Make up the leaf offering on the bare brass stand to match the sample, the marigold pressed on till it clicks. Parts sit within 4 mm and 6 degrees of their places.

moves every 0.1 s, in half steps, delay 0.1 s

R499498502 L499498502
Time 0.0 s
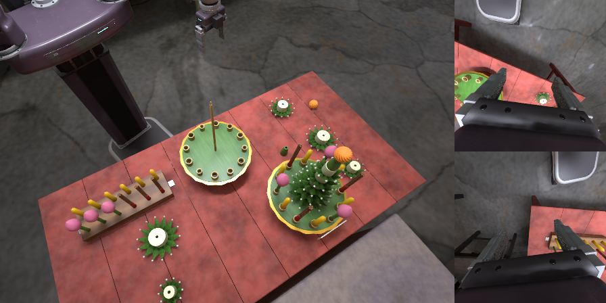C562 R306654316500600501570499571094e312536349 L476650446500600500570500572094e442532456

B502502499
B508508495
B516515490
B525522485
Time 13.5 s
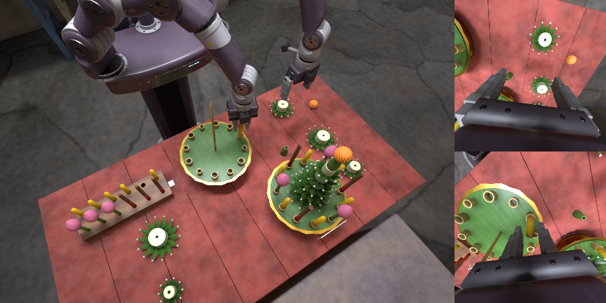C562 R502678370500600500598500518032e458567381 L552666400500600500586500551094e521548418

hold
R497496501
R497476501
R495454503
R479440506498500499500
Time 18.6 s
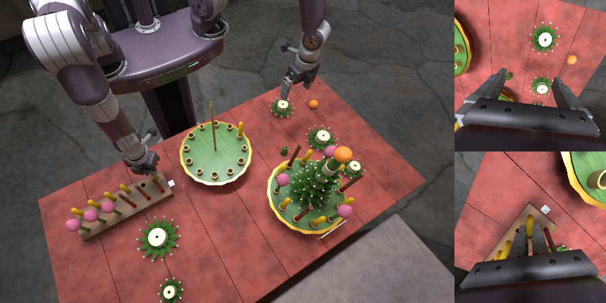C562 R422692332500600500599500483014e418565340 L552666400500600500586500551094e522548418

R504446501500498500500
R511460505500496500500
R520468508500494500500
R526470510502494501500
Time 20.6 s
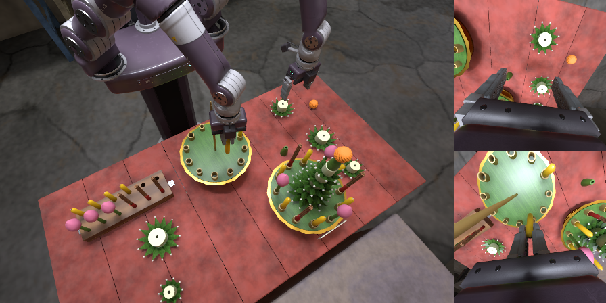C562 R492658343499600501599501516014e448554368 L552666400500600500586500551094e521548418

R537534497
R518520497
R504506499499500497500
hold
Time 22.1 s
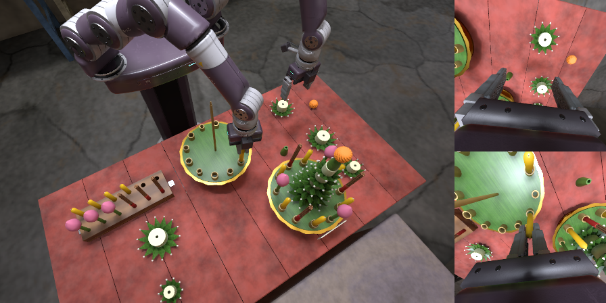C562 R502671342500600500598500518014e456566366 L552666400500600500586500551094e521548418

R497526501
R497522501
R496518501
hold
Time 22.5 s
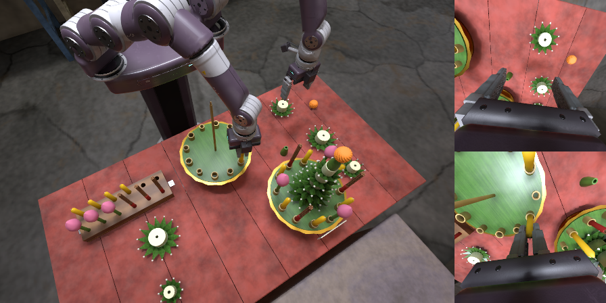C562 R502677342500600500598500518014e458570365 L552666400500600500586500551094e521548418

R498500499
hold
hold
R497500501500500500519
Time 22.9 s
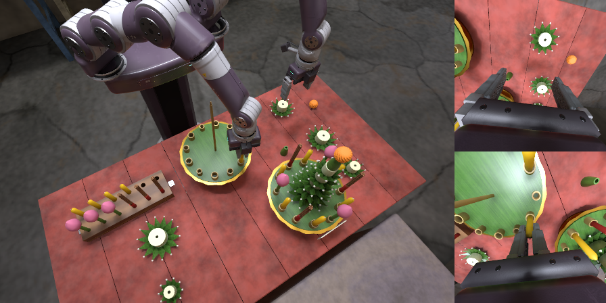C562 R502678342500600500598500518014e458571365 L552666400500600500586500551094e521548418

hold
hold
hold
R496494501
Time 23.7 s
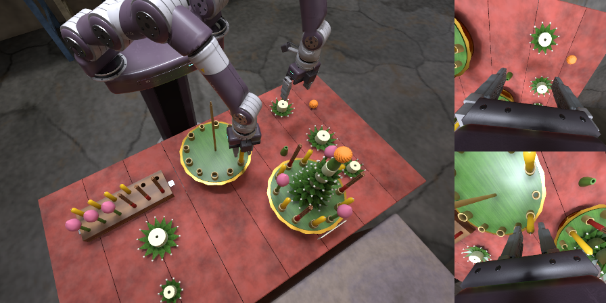C562 R502672342500600500598500518033e457567365 L552666400500600500586500551094e521548418

R432424496512510502500
R410436493516514503500
R397454493516514503500
R393472494514514502500
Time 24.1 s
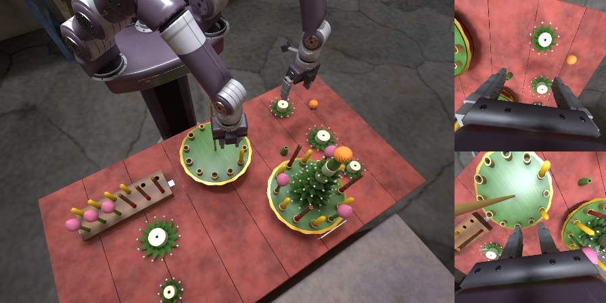C562 R489657341500600508599499511033e445553365 L552666400500600500586500551094e521548418

R390492495510512503500
R388510497505510504500
R390526495499506502500
R393538494495504503500
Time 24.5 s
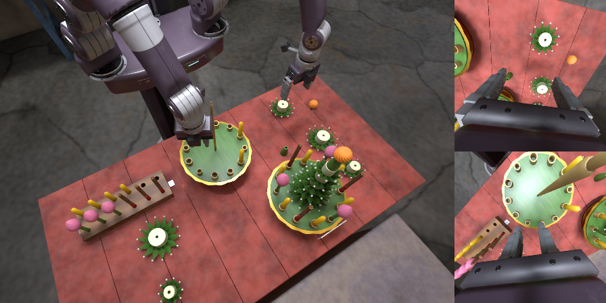C562 R466655340501599515600499502033e432545362 L552666400500600500586500551094e521548418

R396544491495506503500
R395546486493506502500
R398546479493506502500
R400546473493508502500
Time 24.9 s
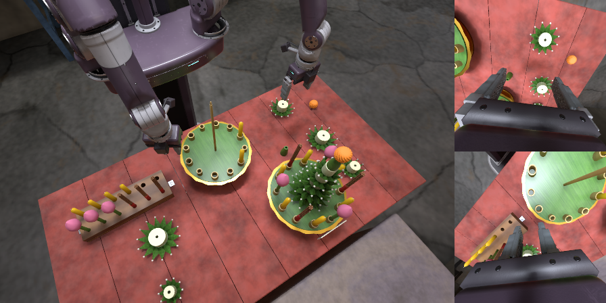C562 R444664338501599511600499498033e424545356 L552666400500600500586500551094e521548418

R401544467491508501500
R401542463491508503500
R402542459492508504500
R403542455492510504500
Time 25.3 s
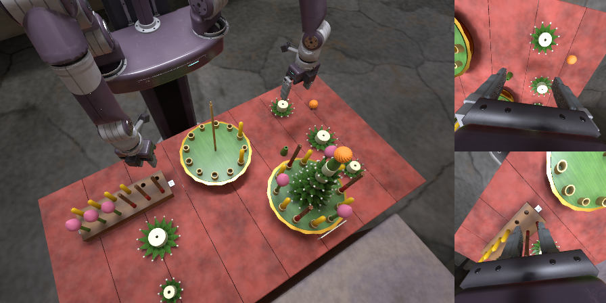C562 R423674331501600506600499492033e415549345 L552666400500600500586500551094e521548418

R407542456493510502500
R416542459493508502500
R436536472493506502500
R457528483495504503500
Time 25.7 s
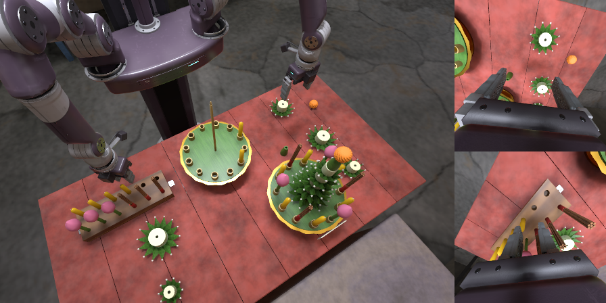C562 R404683321501600502599499485033e401558335 L552666400500600500586500551094e521548418

R478514491
hold
hold
hold
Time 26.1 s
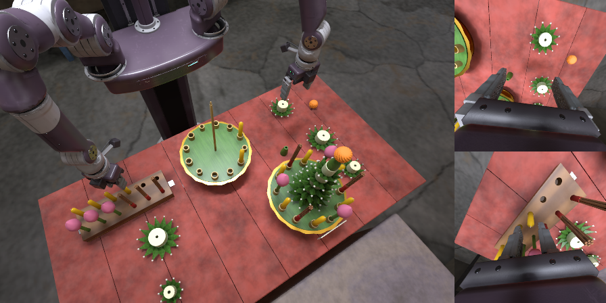C562 R398687318500600501599500484033e397561333 L552666400500600500586500551094e521548418

hold
hold
hold
hold
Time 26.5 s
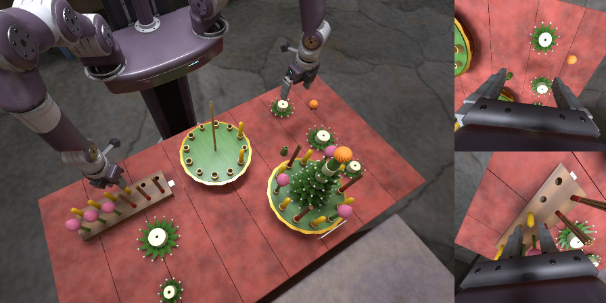C562 R398687318500600500599500484033e397561333 L552666400500600500586500551094e521548418

hold
R499522502
R501542503
R501546503
R499540502
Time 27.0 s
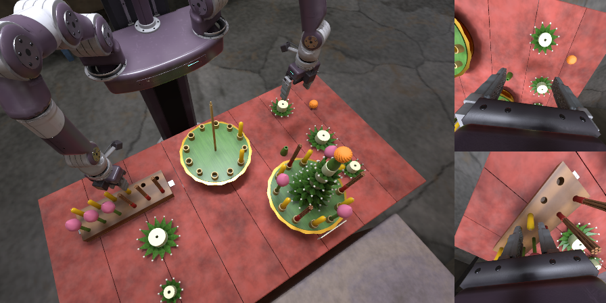C562 R399691318500600500599500484033e398565330 L552666400500600500586500551094e521548418

R499522502
R499504502
hold
R499498502500500500466
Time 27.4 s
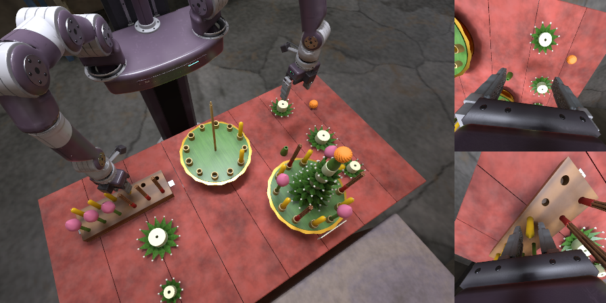C562 R399697318500600500599500484033e398570327 L552666400500600500586500551094e521548418

hold
hold
hold
R499496502
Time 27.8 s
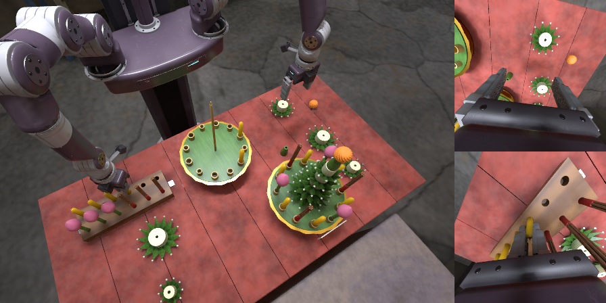C562 R399697318500600501599500484014e398570327 L552666400500600500586500551094e521548418

R499476502
R497452501
R497434501
R505426506
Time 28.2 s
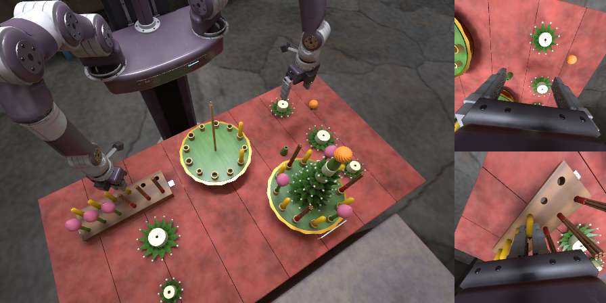C562 R399690318500600500599500484014e398566330 L552666400500600500586500551094e521548418

R533432516500490500500
R561442527500478500500
R584454534500470500500
R595466538503466499500
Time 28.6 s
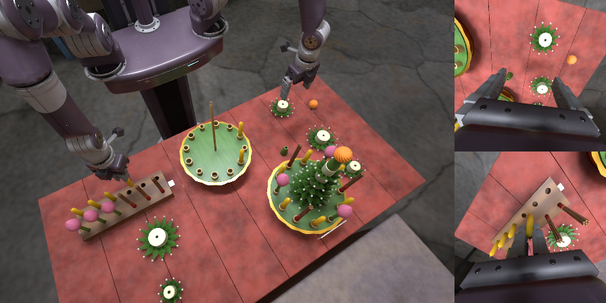C562 R408676322499600499600501494014e403553340 L552666400500600500586500551094e521548418

R601472533503468499500
R602474528501470498500
R603478519501472498500
R607480512501474498500
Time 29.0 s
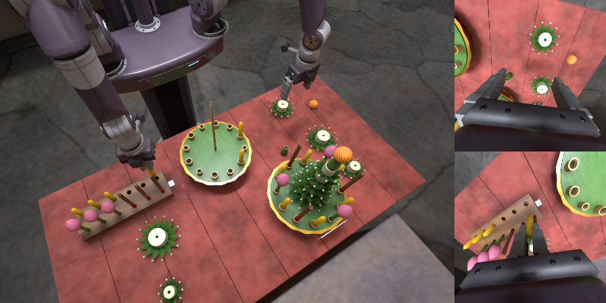C562 R429670328499600499598501518014e417548349 L552666400500600500586500551094e521548418

R607482506501478496500
R608484502501478496500
R608484502501478498500
R607486500501478498500
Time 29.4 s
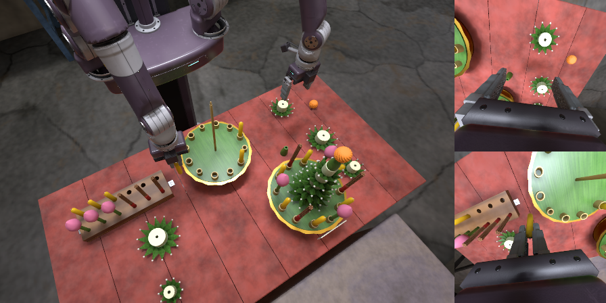C562 R449667329499600499595501532014e429548355 L552666400500600500586500551094e521548418

R603488499501480498500
R595492498501482498500
R571500499501486498500
R548506500501490498500
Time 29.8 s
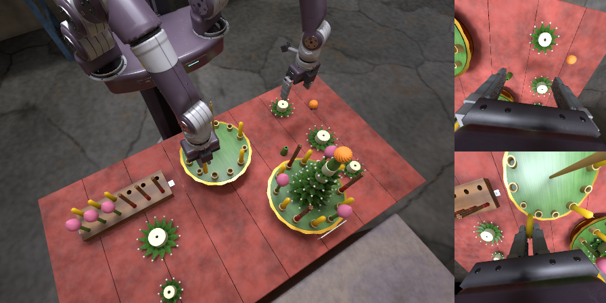C562 R474665329499600500588501547014e439553358 L552666400500600500586500551094e521548418

R523504501
R506502502499498497500
R497500501
hold
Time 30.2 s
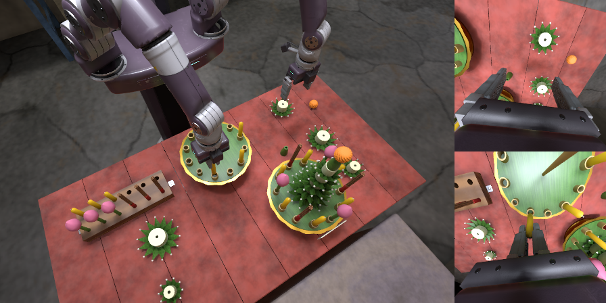C562 R478666329500600500586500550014e442556358 L552666400500600500586500551094e521548418

hold
hold
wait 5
R500514500
R499528502
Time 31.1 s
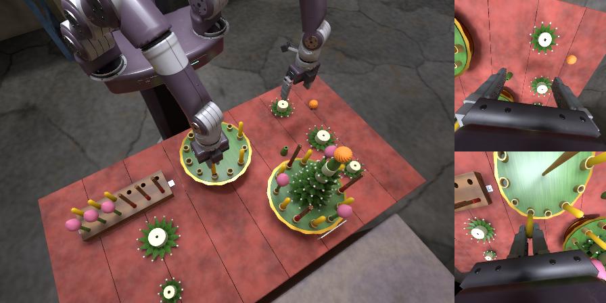C562 R478666329500600499586500550014e442556358 L552666400500600500586500551094e521548418

R499530502
R498526499
R496528501
R497526501
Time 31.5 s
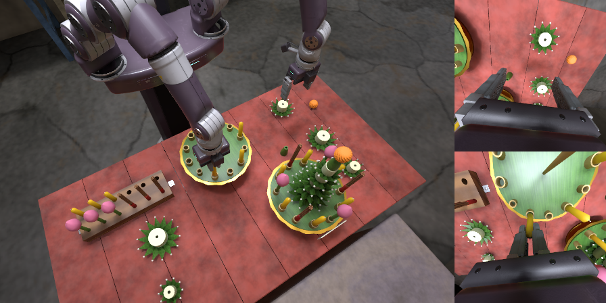C562 R479672329500600500586500550014e445560356 L552666400500600500586500551094e521548418

R497524501
R497518501
R498508499
hold
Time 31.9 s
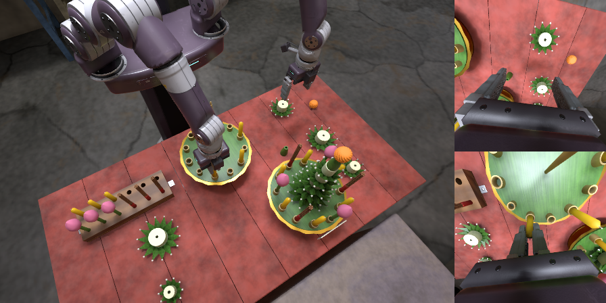C562 R479677329500600500586500550014e447564355 L552666400500600500586500551094e521548418

hold
R497500501500500500519
hold
hold
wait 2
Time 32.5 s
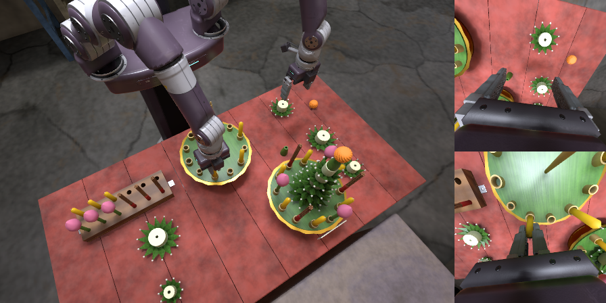C562 R479678329500600500586500550014e447564355 L552666400500600500586500551094e521548418

hold
R497486501
R497464501
R487444500
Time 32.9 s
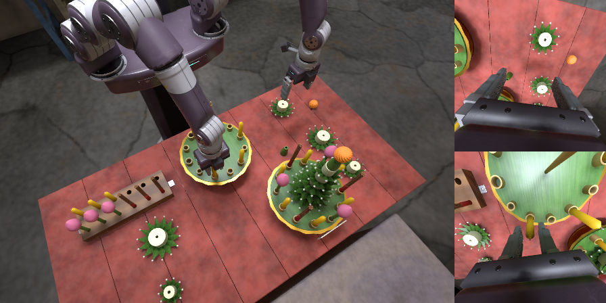C562 R479678329500600500586500550033e446564355 L552666400500600500586500551094e521548418

R471432499
R446444498498500499500
R417476497
R397498493
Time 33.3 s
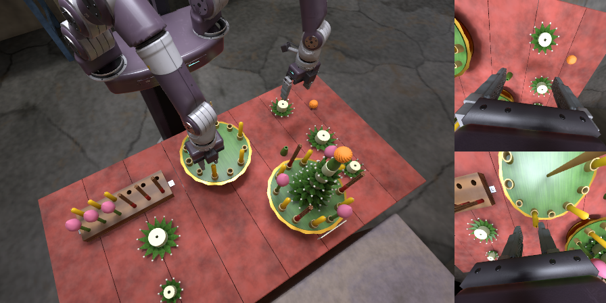C562 R473665329500600499586500550033e439553358 L552666400500600500586500551094e521548418

R392506491500500500500
R392510491
R394510492
R394510490
